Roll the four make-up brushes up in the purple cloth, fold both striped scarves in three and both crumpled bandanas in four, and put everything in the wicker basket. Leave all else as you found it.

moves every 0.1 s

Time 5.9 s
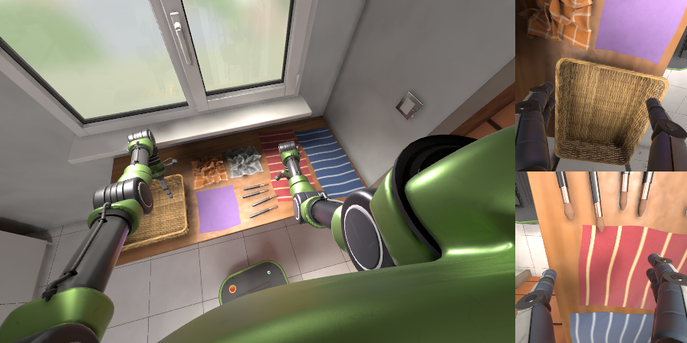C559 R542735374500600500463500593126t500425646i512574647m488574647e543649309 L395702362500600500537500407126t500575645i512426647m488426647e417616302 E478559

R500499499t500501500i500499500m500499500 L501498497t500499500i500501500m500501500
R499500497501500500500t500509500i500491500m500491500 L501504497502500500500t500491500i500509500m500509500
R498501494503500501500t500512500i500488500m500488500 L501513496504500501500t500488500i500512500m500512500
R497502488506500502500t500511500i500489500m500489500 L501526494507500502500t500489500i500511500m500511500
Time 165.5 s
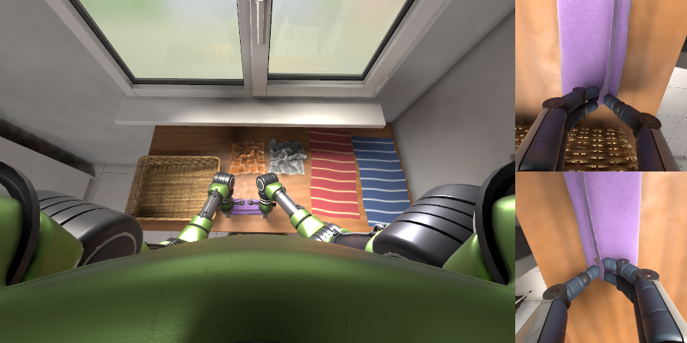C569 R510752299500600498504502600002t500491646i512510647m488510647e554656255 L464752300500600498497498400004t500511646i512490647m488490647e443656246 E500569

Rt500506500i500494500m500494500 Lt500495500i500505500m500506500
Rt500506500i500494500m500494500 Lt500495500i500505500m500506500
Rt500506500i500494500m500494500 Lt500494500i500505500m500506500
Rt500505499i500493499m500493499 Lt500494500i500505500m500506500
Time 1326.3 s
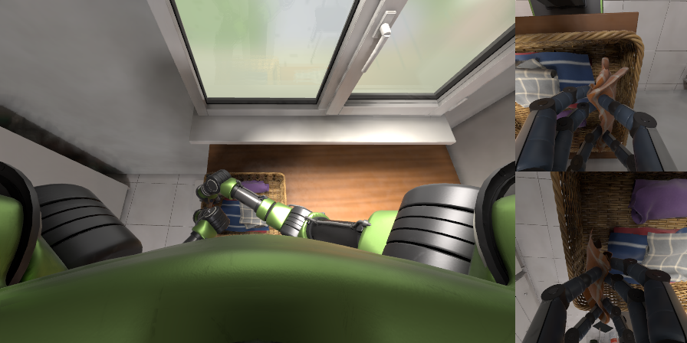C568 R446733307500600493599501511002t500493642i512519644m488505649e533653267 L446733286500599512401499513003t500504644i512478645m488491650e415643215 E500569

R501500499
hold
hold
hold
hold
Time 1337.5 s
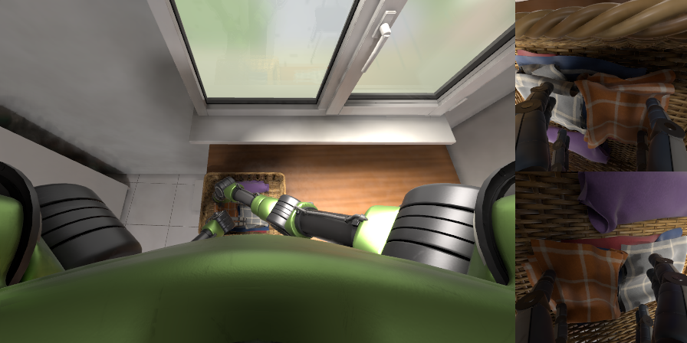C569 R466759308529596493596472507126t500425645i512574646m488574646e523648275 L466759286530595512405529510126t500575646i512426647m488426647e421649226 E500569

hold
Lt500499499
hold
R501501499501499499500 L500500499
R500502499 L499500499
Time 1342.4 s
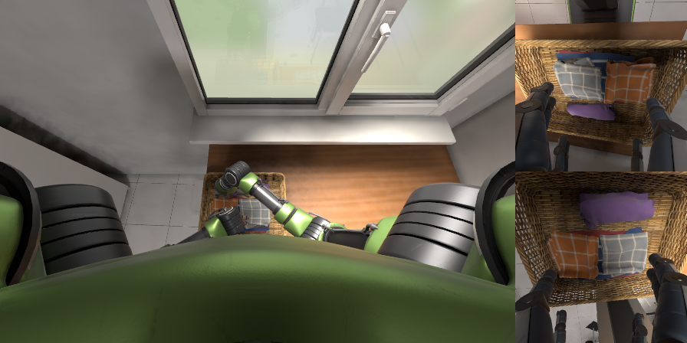C569 R471722311511599494599489508126t500425645i512574646m488574646e548656260 L470722283516598512402515510126t500575645i512426647m488426647e407645230 E500569

hold
hold
hold
B498496500
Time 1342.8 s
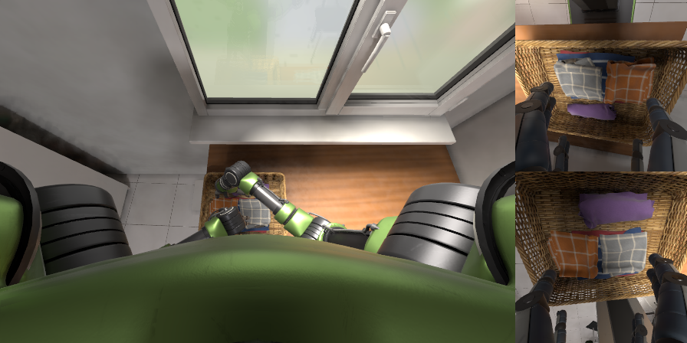C569 R471721311511599494599489508126t500425645i512574646m488574646e548656260 L471721283516598512402515510126t500575645i512426647m488426647e408646230 E500569

B493489500
B488482500
B484475501
B480468501
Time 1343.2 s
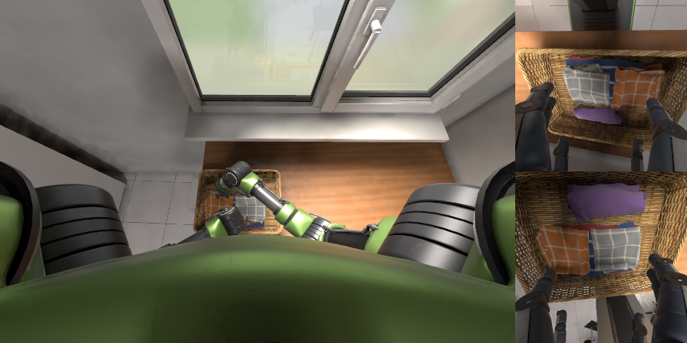C569 R473721310511599493599489508126t500425645i512574646m488574646e548656259 L472722282516598512402515510126t500575645i512426647m488426647e407646231 E500569

B475461501
B472456500
B470452501
B467448501
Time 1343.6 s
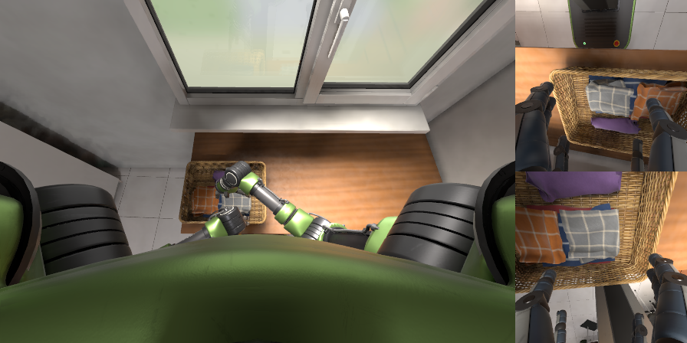C569 R472721310511599493599489508126t500425645i512574646m488574646e546656261 L471721283516598512402515510126t500575645i512426647m488426647e405646232 E500569

B465445501
B464444501
B463443501
B463442501
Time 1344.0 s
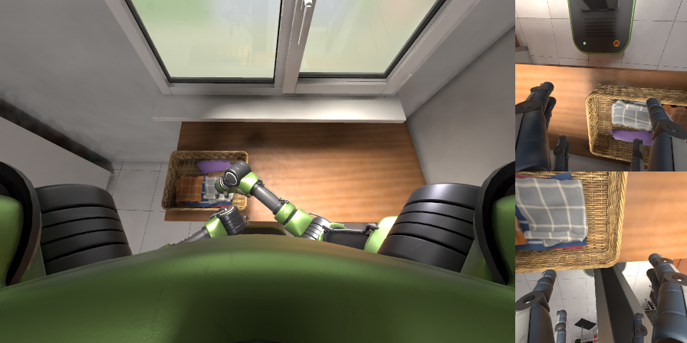C569 R471721311511599493599489508126t500425645i512574646m488574646e545656261 L471721283516598512402515510126t500575645i512426647m488426647e404646232 E500569

B464443501
B466445501
B467448501
R500500501 B470452501
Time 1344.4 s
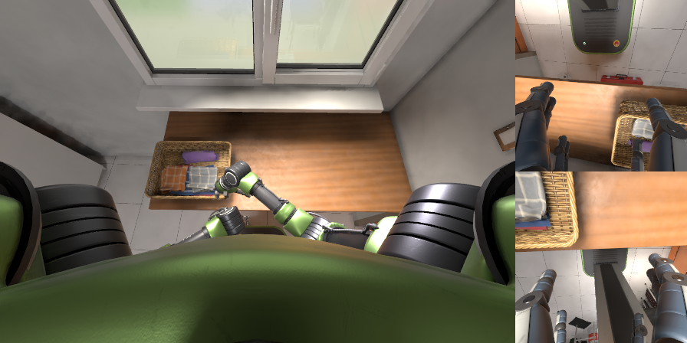C568 R471721311511599494599489508126t500425645i512574646m488574646e544656262 L470721283516598512402515510126t500575645i512426647m488426647e404646232 E500569

B473457501
B476462501
B479468500
B484475500
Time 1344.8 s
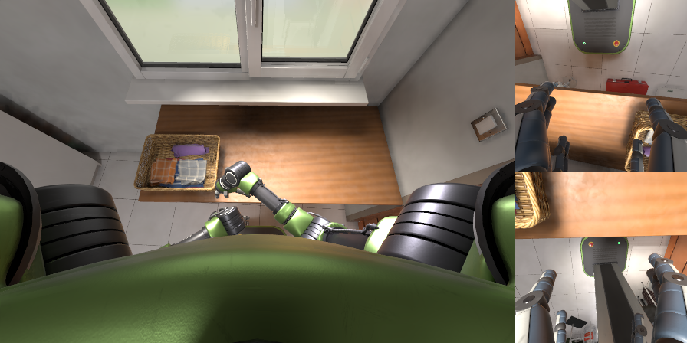C568 R471721311511599494599490508126t500425645i512574646m488574646e545656261 L470721283516598512402514510126t500575645i512426647m488426647e405646232 E500569

B489482500
B493490500
hold
hold
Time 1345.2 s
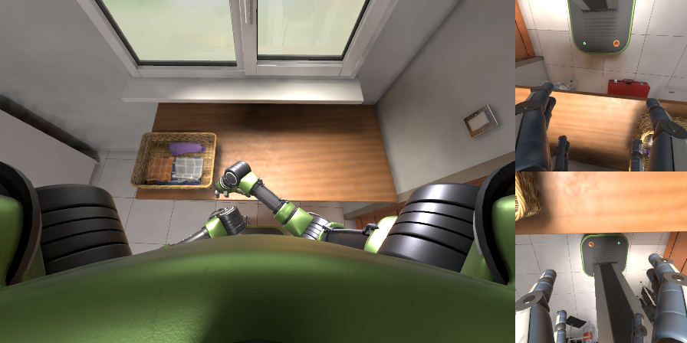C568 R471721311511599494599490508126t500425645i512574646m488574646e546656260 L470721283515598512401514510126t500575645i512426647m488426647e406646231 E500569

hold
hold
hold
hold
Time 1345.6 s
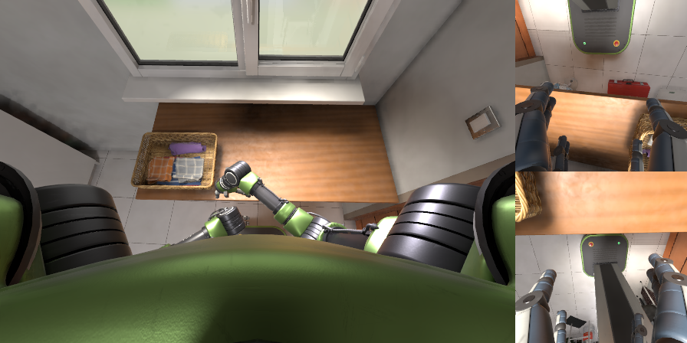C569 R472721311511599493599489508126t500425645i512574646m488574646e548656259 L471722283516598512402515510126t500575645i512426647m488426647e408646230 E500569

hold
hold
hold
hold
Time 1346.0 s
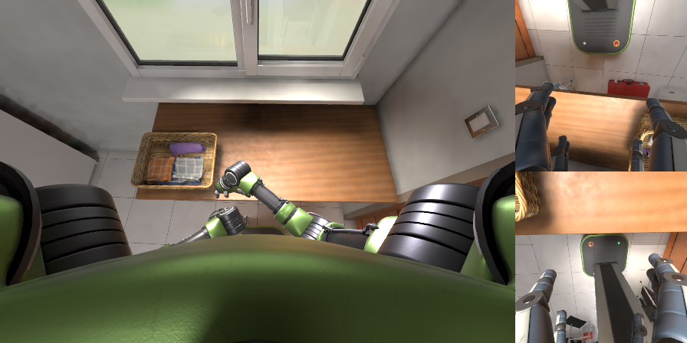C569 R471721311511599494599489508126t500425645i512574646m488574646e548656260 L470721283516598512402515510126t500575645i512426647m488426647e408646230 E500569

hold
hold
hold
hold
hold
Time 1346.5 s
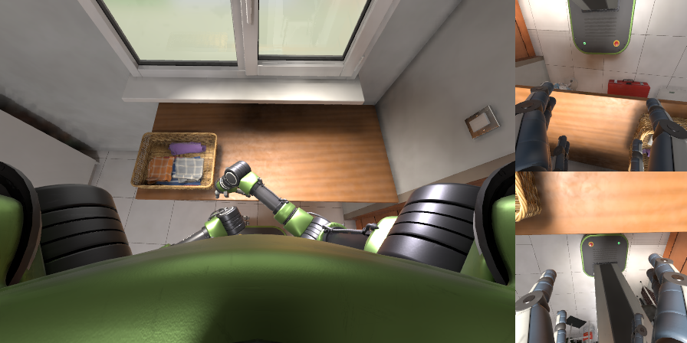C568 R471721311511599494599489508126t500425645i512574646m488574646e548656260 L470721283516598512402515510126t500575645i512426647m488426647e408646230 E500569

hold
hold
hold
hold
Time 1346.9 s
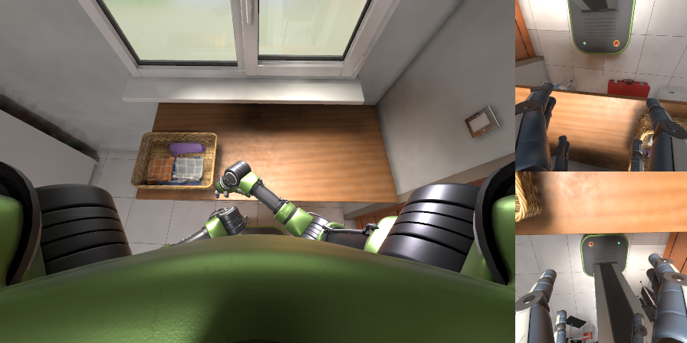C569 R471721311511599494599489508126t500425645i512574646m488574646e548656260 L470721283516598512402515510126t500575645i512426647m488426647e408646230 E500569

done
